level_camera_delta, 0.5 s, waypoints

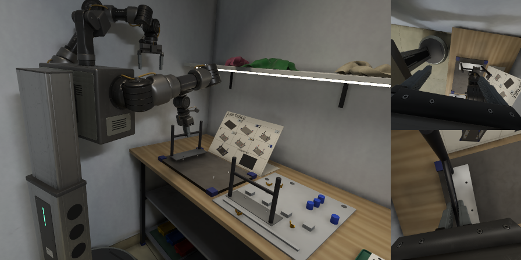R -21 421 1306, 20 97 16, 63 0 -78, 13. L -241 46 1298, 0 100 0, 83 0 55, 110. Base. Camera 573, 2 29 96, 100 -6 0

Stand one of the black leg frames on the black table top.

R499502501500500500487 L500500500 B500500500
